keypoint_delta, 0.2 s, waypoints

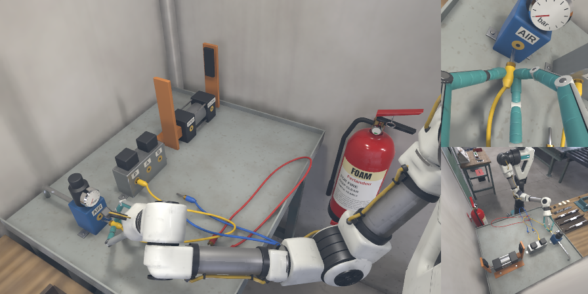R -280 709 534, -56 66 50, 58 -12 81, 7, tips 0 -20 198, 7 0 201, 1 2 199. Base. Camera 763, -2 65 76, 100 2 0

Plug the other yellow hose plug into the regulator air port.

R495501496478503477533493540t500528490i457479474m535476477
